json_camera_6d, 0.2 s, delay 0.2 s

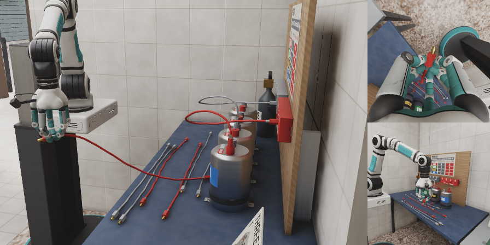R -397 41 1076, 0 96 28, 15 -28 95, 12, tips 0 -20 146, 15 3 143, 4 8 140, -6 13 144, -13 -7 143. Base. Camera 635, 0 -96 -29
{"arm": {"position": [-0.397, 0.041, 1.076], "rotation": [-0.989, -0.047, 0.143, 0.151, -0.278, 0.949], "gripper": 0.012, "thumb": [0.000, -0.020, 0.146], "index": [0.015, 0.003, 0.143], "middle": [0.004, 0.008, 0.140], "ring": [-0.006, 0.013, 0.144], "little": [-0.013, -0.007, 0.143]}, "base": [0.000, 0.000, 0.000]}

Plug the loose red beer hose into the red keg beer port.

{"arm": {"position": [-0.428, -0.029, 1.076], "rotation": [-0.981, -0.024, 0.191, 0.192, -0.167, 0.967], "gripper": 0.000, "thumb": [0.000, -0.008, 0.140], "index": [0.002, 0.000, 0.137], "middle": [0.002, 0.003, 0.138], "ring": [-0.002, 0.003, 0.137], "little": [-0.004, -0.001, 0.137]}, "base": [0.000, 0.000, 0.000]}
